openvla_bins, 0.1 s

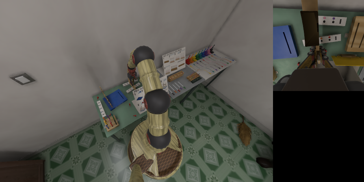R -47 -87 1090, 0 56 83, 82 -47 33, 5. Camera 970, 0 -57 -82

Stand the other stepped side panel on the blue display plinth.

112 138 121 128 127 126 0
